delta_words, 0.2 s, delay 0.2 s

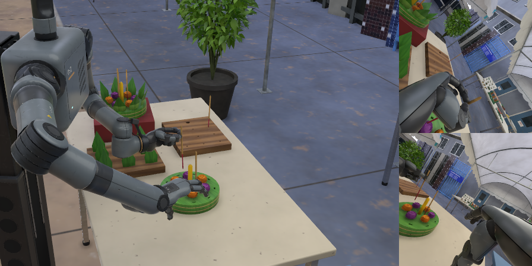R -20 866 1194, 31 87 39, 69 -49 54, 96, tips 17 -13 122, 29 106 123, 6 107 125, -18 107 121. L -37 824 1534, 100 -2 -7, -7 -23 -97, 0, tips 17 -36 108, 24 -51 110, 6 -44 64, -13 -42 56. Base. Camera 1038, 1 47 88, 100 -3 0

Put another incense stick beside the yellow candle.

R right 0t500500500i500500500m500500500r500500500 L right 14 down 11 near 79 tipaway 0 open 1t501494497i500505496m500500500r500500500 B500500500
